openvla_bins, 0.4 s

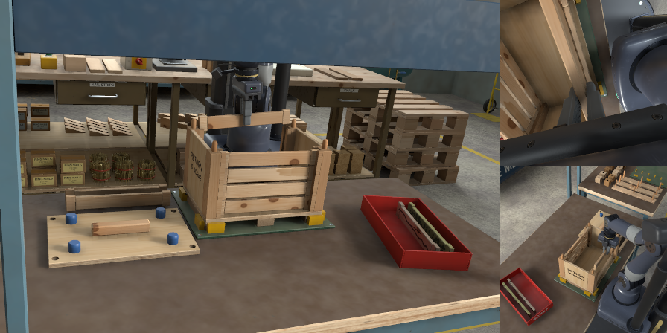R -13 -136 1544, -2 93 37, -35 -35 87, 11. Base. Camera 635, 10 -93 -34

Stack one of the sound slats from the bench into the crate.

127 138 132 122 122 141 0 128 128 128
